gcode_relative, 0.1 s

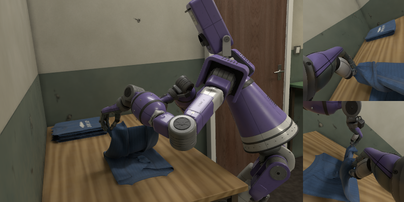R 378 161 1000, 24 15 -96, 80 52 28, 0, tips 19 42 123, 21 58 126, 4 54 125, -13 50 121. L 538 311 1002, 26 -2 -97, -96 6 -26, 0, tips 16 -43 122, 20 -58 125, 4 -58 125, -13 -53 122. Base. Camera -104 1280 1361, 40 -89 -21, -92 -39 -7

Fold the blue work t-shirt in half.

T1 G91 G1 X-6.1 Y6.1 Z-10.0 A-0.7 B0.7 C1.3 S0.0
T2 G91 G1 X-5.1 Y6.3 Z-9.1 A0.0 B1.2 C0.9 S0.0
